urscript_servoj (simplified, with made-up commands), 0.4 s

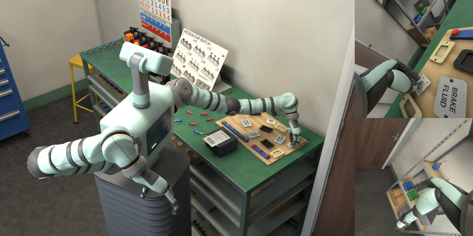R joints 43 127 -11 98 150 -94 41, 356 -432 504, 0 0 -100, 100 0 0, 81, tips 13 -10 103, 18 89 104, 3 90 105. L joints 39 43 23 43 88 -102 -44, 519 518 33, 0 0 -100, -73 68 0, 2, tips 13 -32 105, 20 -47 105, 5 -46 105. Torso joints 309. Base. Camera 746 -977 1284, -40 69 -60, 88 48 -4
right: servoj([0.7587, 2.2194, -0.1857, 1.7073, 2.6243, -1.6332, 0.7086])
right: rq_move(0)
right: set_thumb([0.013, -0.010, 0.103])
right: set_index([0.018, 0.089, 0.104])
right: set_middle([0.003, 0.090, 0.105])
left: servoj([0.6726, 0.7428, 0.4016, 0.7445, 1.5354, -1.7889, -0.7737])
left: rq_move(249)
left: set_thumb([0.013, -0.032, 0.105])
left: set_index([0.020, -0.047, 0.105])
left: set_middle([0.005, -0.046, 0.105])
set_torso([0.309])
set_base([0.000, 0.000, 0.0000])

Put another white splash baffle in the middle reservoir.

left: servoj([0.6701, 0.7635, 0.4025, 0.8305, 1.5876, -1.8751, -0.6637])
left: rq_move(255)
left: set_thumb([0.013, -0.034, 0.104])
left: set_middle([0.005, -0.045, 0.105])
set_base([0.000, 0.000, 0.0001])
